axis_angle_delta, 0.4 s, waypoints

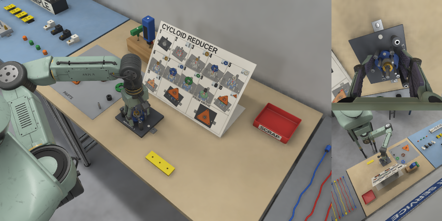R 606 72 34, 0 0 -100, -96 28 0, 65. Base. Camera 198 -431 831, 48 42 -77, 64 -76 -2

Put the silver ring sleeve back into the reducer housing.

position: 0.0 0.0 1.6; gripper: 6.6
base: 0.0 0.0 0.0
